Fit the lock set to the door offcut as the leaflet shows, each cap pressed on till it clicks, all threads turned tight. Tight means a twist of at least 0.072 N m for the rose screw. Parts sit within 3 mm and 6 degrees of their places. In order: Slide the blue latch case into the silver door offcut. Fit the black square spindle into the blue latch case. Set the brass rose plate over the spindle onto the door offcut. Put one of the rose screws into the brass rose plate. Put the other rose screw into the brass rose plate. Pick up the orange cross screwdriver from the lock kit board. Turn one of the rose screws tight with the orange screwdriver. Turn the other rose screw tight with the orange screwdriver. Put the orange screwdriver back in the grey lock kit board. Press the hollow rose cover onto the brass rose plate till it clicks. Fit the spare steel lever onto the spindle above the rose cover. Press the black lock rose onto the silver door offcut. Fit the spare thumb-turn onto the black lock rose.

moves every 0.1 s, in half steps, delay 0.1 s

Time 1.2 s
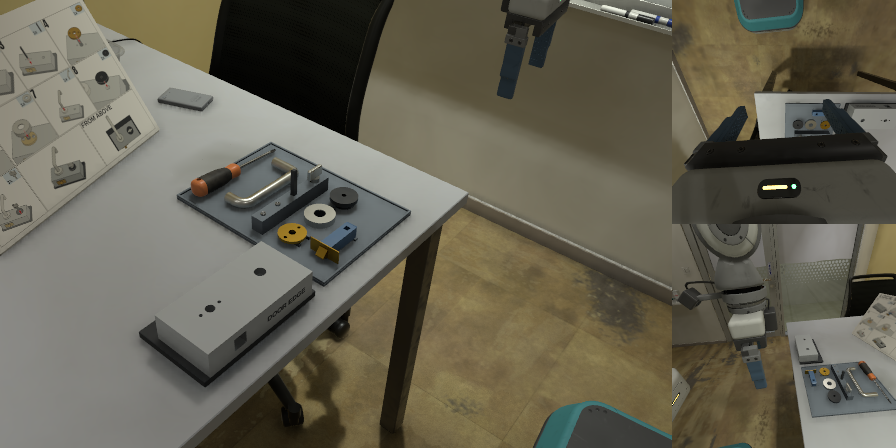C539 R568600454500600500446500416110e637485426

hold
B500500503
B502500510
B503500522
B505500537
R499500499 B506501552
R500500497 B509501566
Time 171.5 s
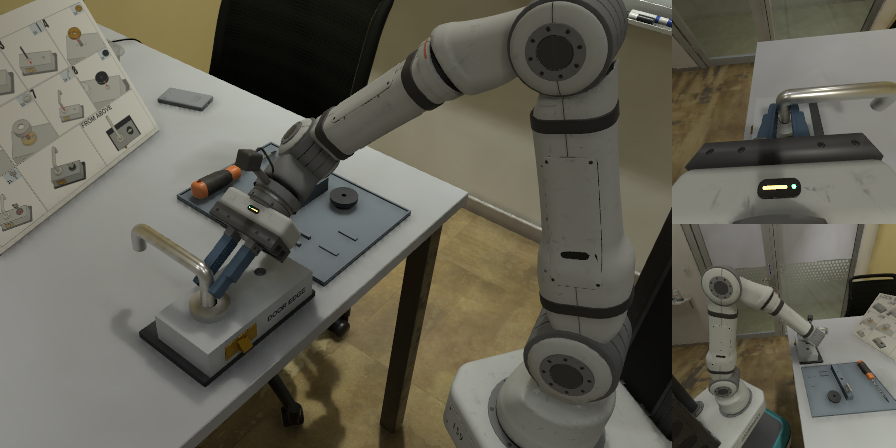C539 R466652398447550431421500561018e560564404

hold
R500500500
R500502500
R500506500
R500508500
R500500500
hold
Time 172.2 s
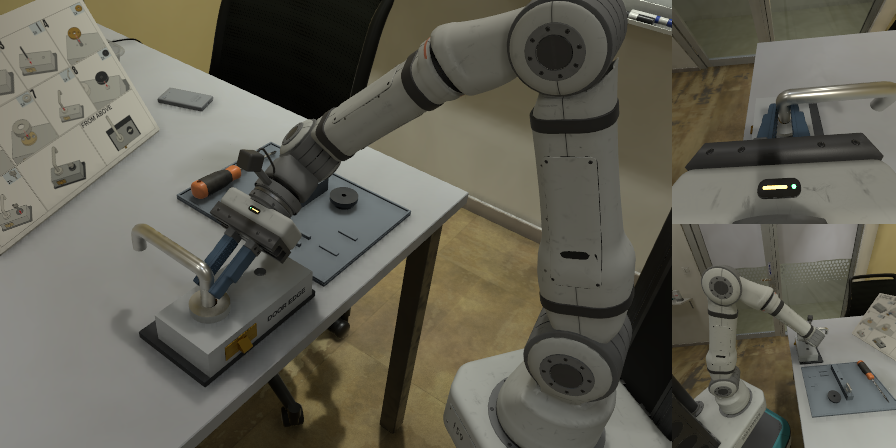C539 R466652398446549431421499561018e560564404

hold
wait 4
R500502503
R501502501
hold
R503502500
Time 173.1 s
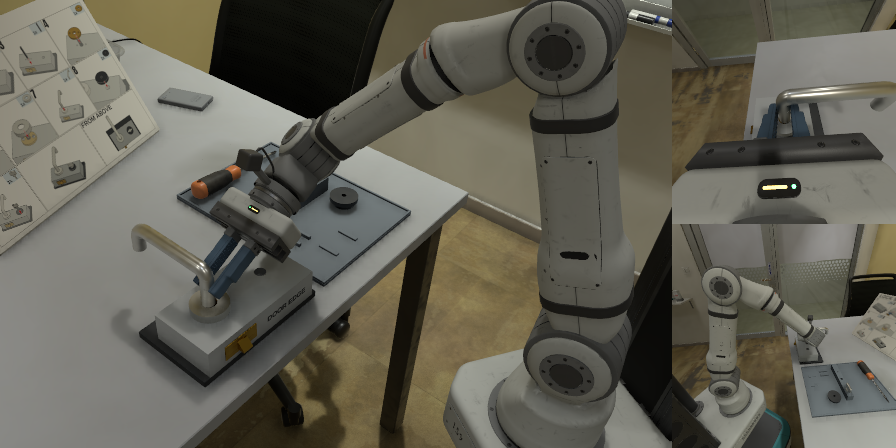C539 R466652398447549431421499561018e561564404

R501502499
R500502497
R497498497
R497498500
hold
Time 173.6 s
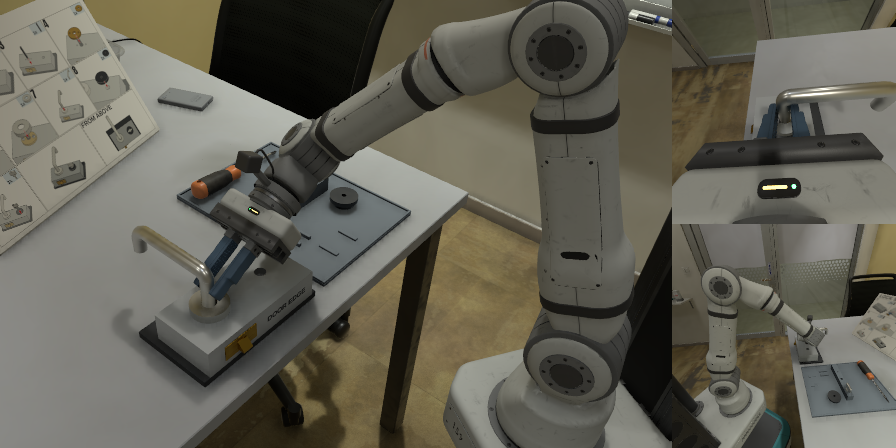C539 R466652398447550432421500561018e561563404

R496498501
R497498503
hold
R500500503
hold
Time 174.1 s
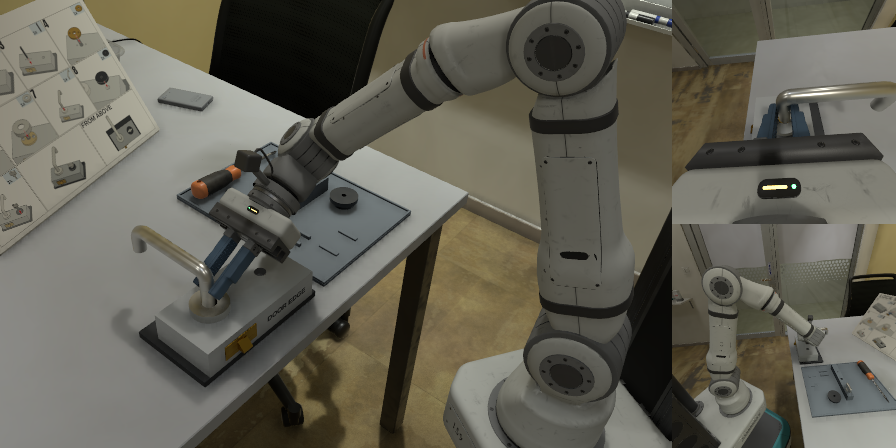C539 R466652398447550431421500561018e560564404

hold
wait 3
R500502500
R500506500
R500510500
R499510501
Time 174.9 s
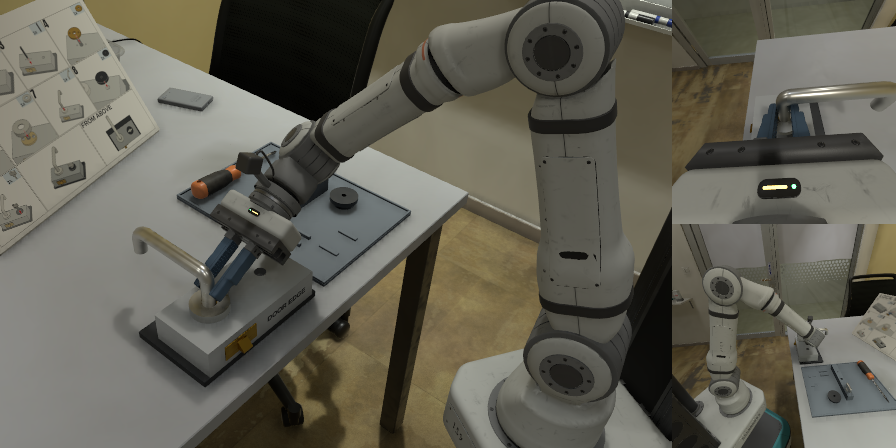C539 R467653398447550431421500561018e560564404

R500500500
hold
hold
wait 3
R499504501
R499508501
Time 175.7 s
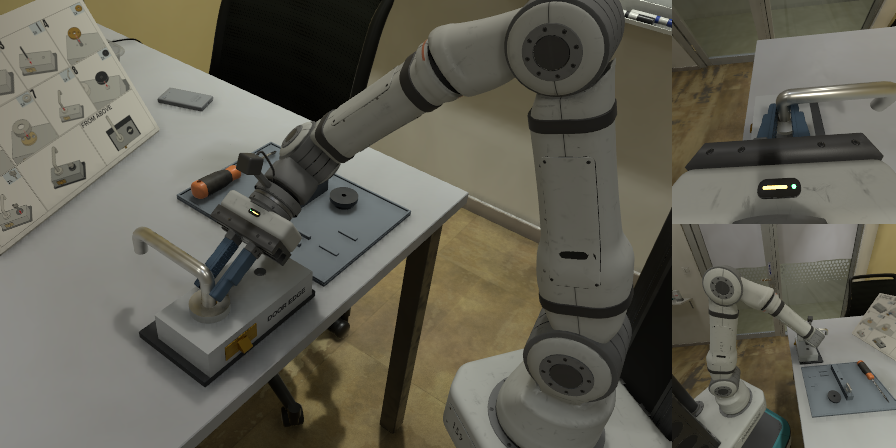C539 R467653398447550431421500561018e560564404

R499512501
R499516501
R499522501
R499526501
hold
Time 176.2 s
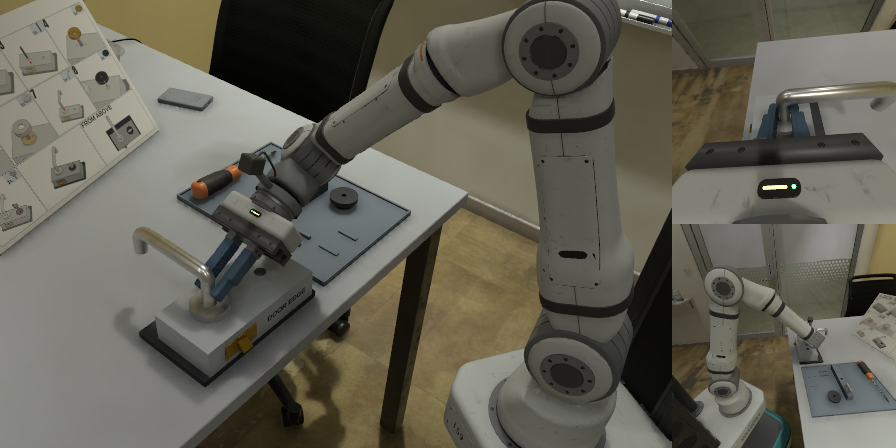C539 R467653399446548430421499561018e559564405

hold
R499520501
R499516501
R499510501
R499506501
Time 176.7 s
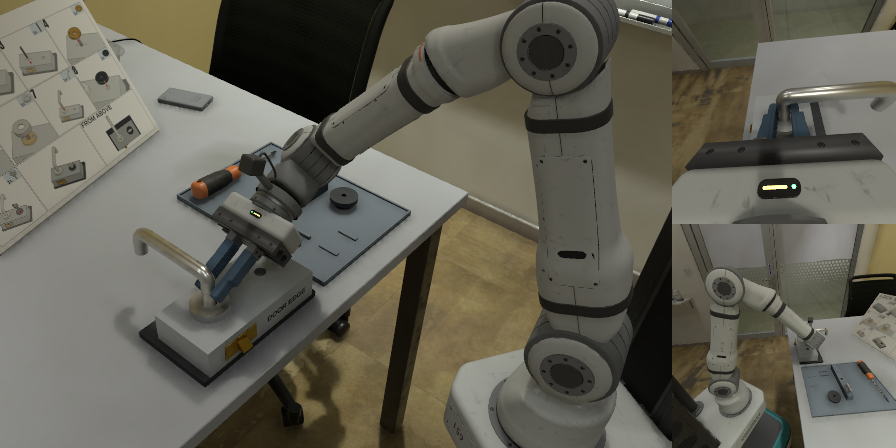C539 R467653398446548430421500561018e559564405

R499502501
R499498501
R499498501504500499500
hold
hold
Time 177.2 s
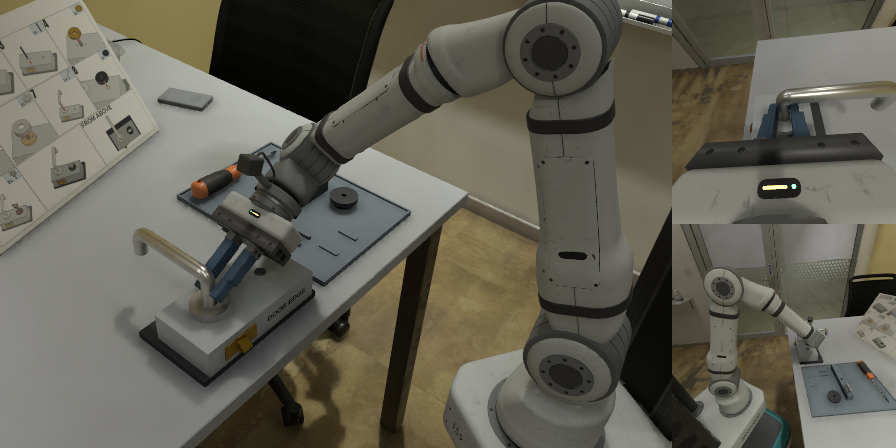C539 R467654398447549431421500561018e560564404

R499498501503500500512
hold
hold
hold
R501498501500500500500
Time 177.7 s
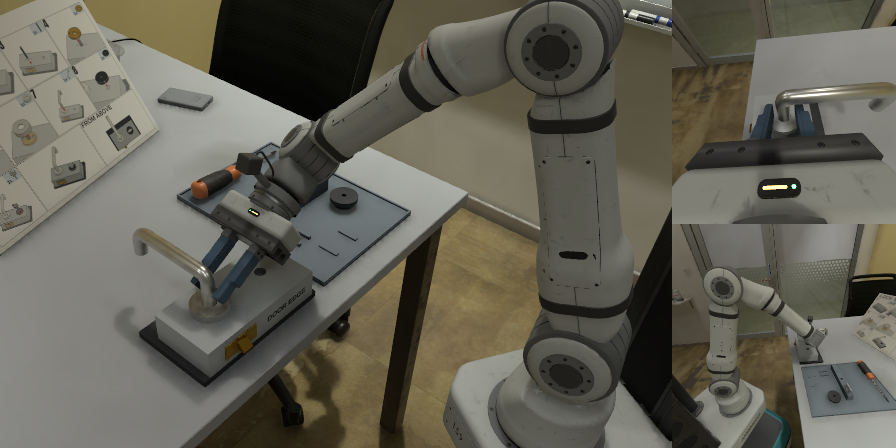C539 R466653399447550432421499561030e560564404

R505496506
R511492512
R513488518
R521486529503500497500
R529486544509500492500
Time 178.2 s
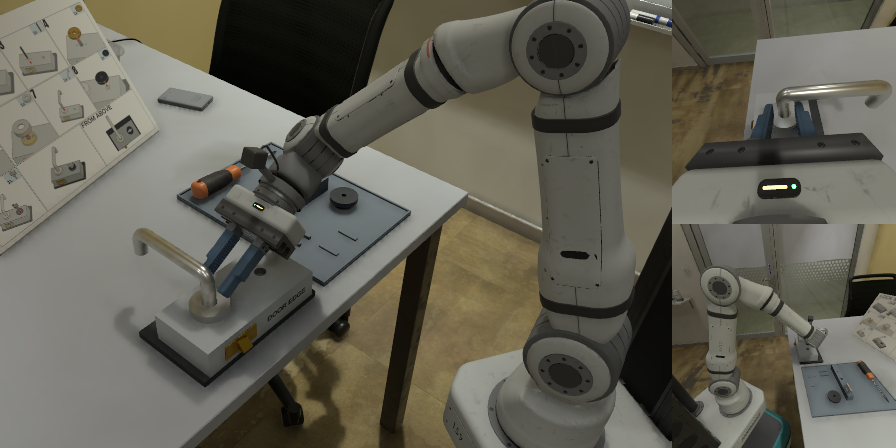C539 R468652401447550432421499561030e562563404

R540488563516500485530
R551494584527500479500
R560498600531500475500
R562500605534500472500
R562504608536500471500
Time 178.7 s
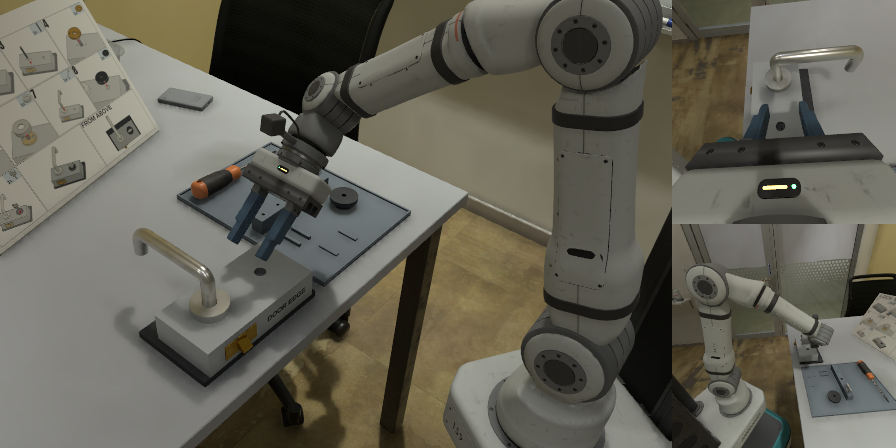C539 R479649419455568442421500561047e568562404

R563508610536500471500
R565512608536500471500
R565516608536500471500
R563518610536500471500
R563520610536500471500
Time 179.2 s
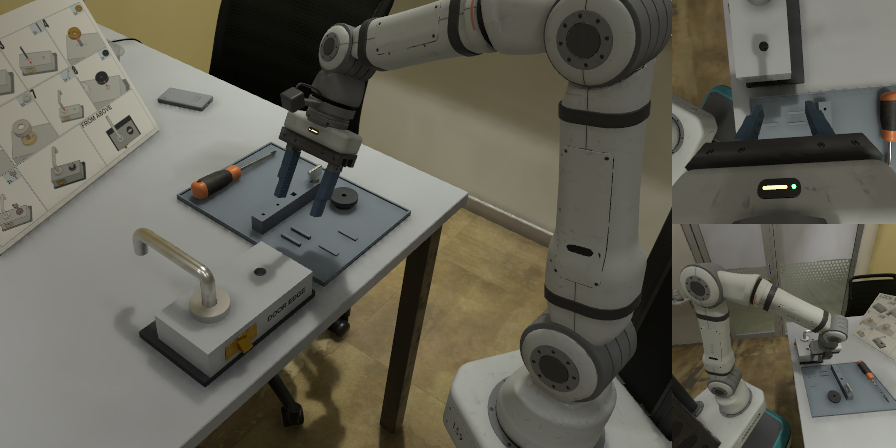C539 R495651447474591467421500561060e570562406

R562524605536498471500
R561528601534498472500
R549530585528500477500
R534528559519500485500
R518520529510500491500
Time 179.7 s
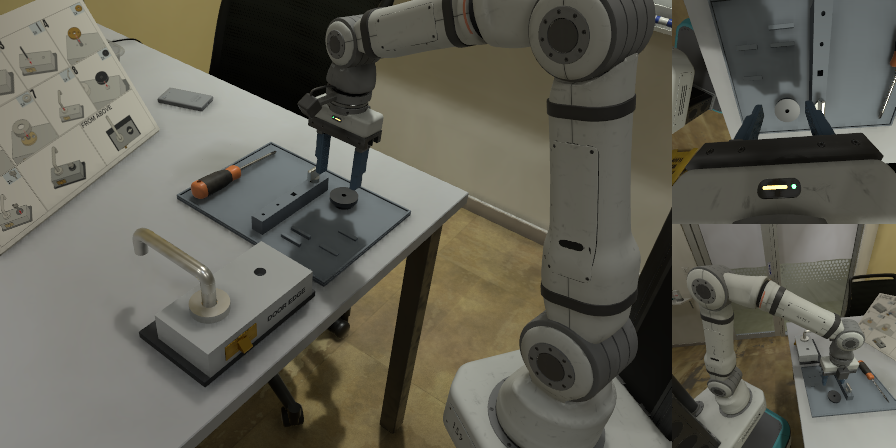C539 R510657474496600495421500561060e568563411

R507512510504500496500
hold
hold
hold
hold
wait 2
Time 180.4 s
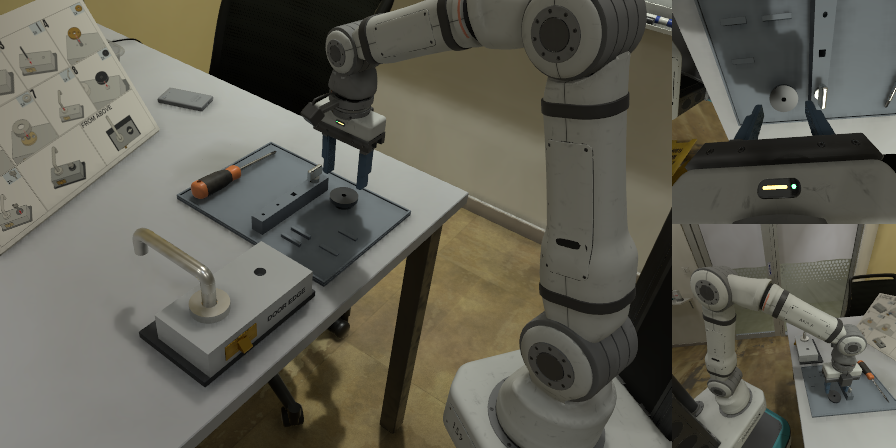C539 R512660477500600500421500561060e567564413

R501508501500500500497
R501518501500500500497
R501530501
R501536499
R500534500
R500528500
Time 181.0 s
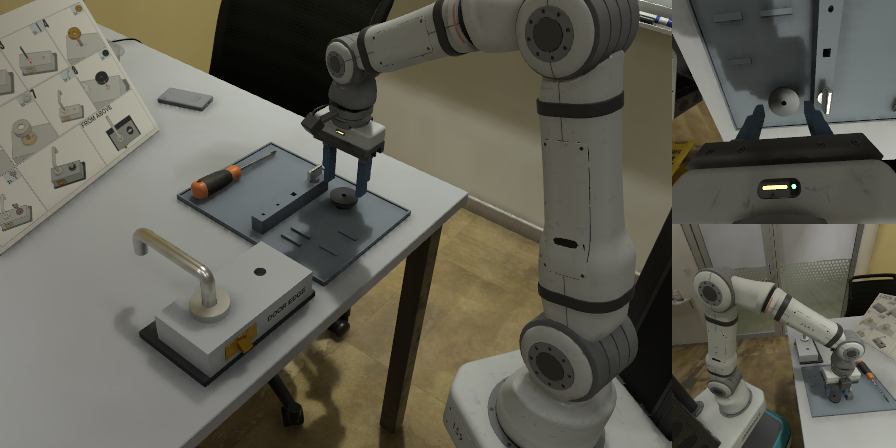C539 R512666478500600500421500561057e566564414

R500520500
R501512499
R500504500
hold
R499498501500500500460
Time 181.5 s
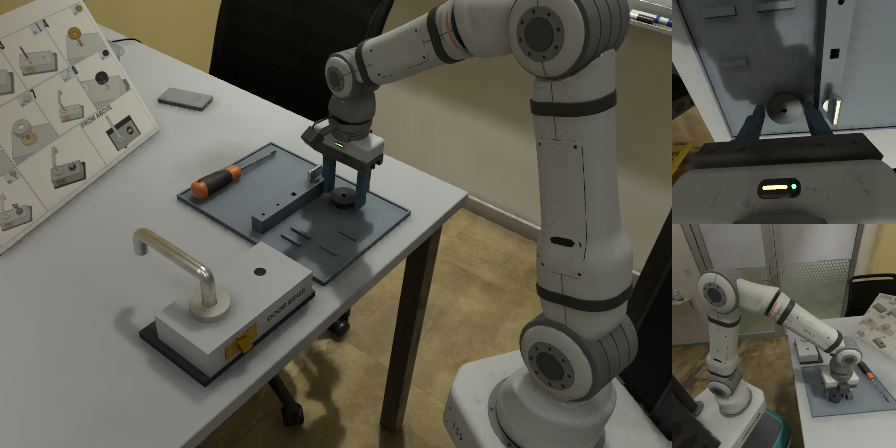C539 R512670477500600500421500561057e564565416

R500500500500500500460
R500500500500500500460
R500500500500500500490
R500500500500500500490
R500500500500500500490
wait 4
R500488500
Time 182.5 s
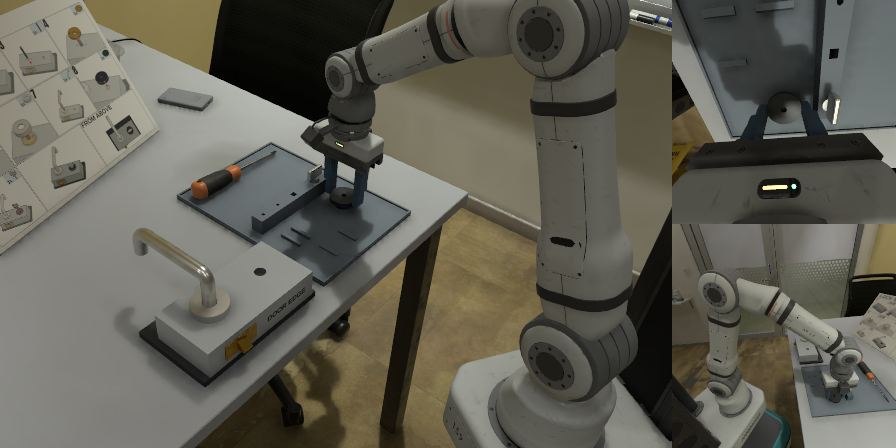C539 R512670478500600500421500561048e564565416

R499472499
R495450488
R487438474
R470442446
R455458420
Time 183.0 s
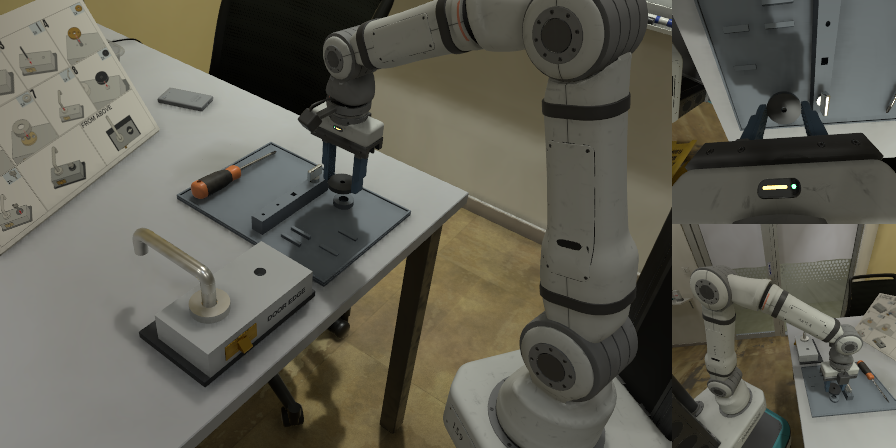C539 R509658472500600500421500561048e568563409

R446474401
R444480395
R442484391
R442488391
R442490391
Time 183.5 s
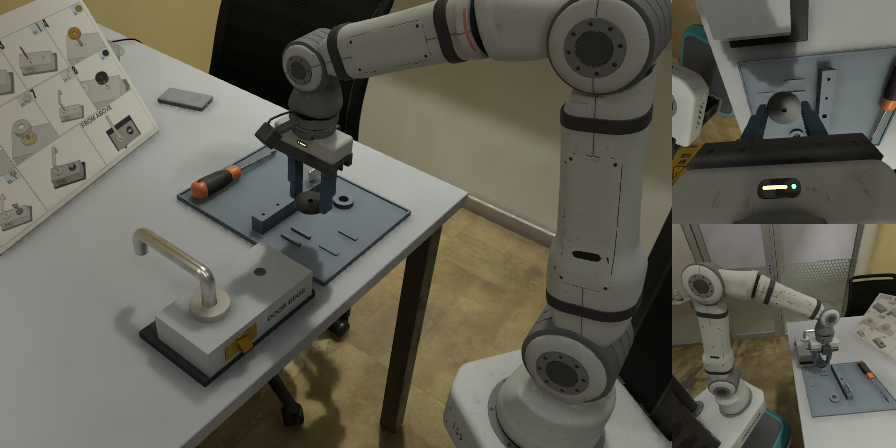C539 R497653448500600501421500561048e570561401

R441494392
R442500393
R446506404
R461510430
R475512458
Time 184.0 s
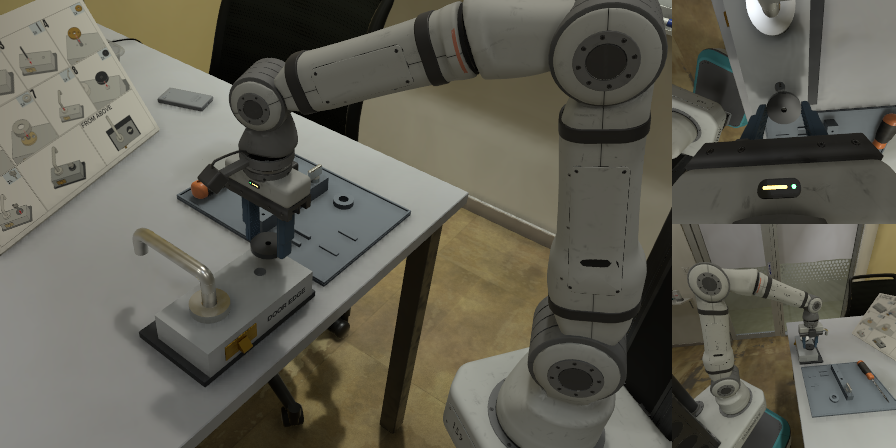C539 R483653420500600501421500561048e566561395

R490510482
hold
R500500500
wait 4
R501500501
R503502503
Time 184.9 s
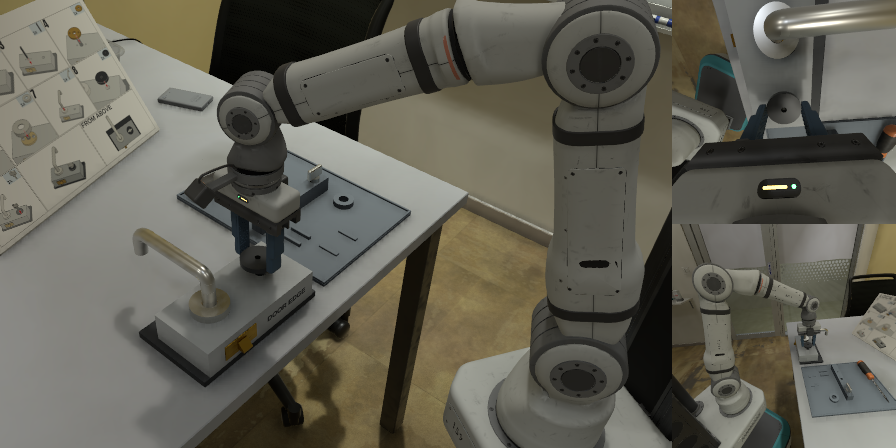C539 R481655417500600500421500561048e565562395

R505504503
R504506502
R500508500
R497510500
R500510500
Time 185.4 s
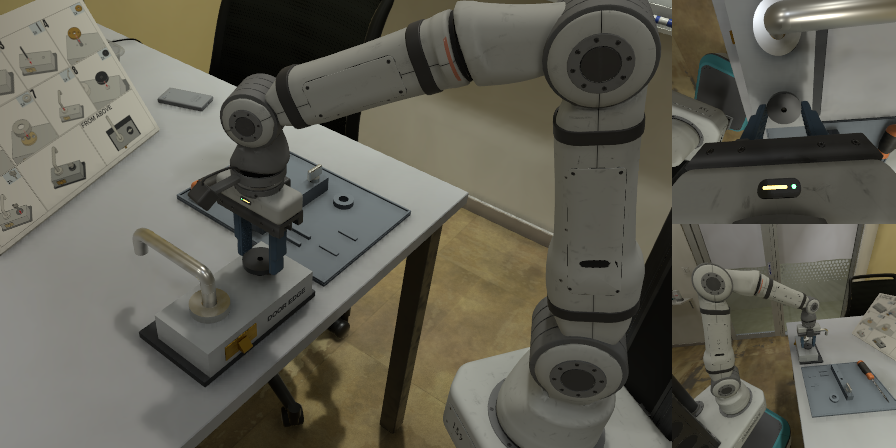C539 R482656418500600500421500561048e565562395

R500510500
R500510500
R500510500
R500510500
R500510500
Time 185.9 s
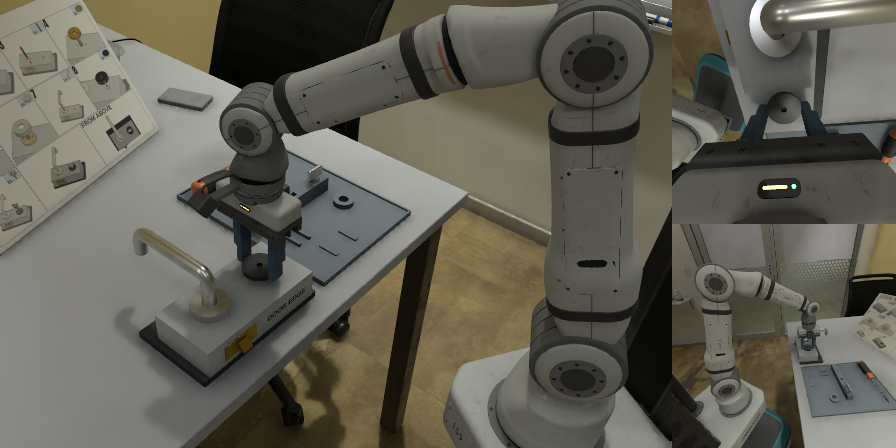C539 R482659418500600500421500561048e564562396

R500508500
R500500500
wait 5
R500504500
R500510500
R500514500
R500518500
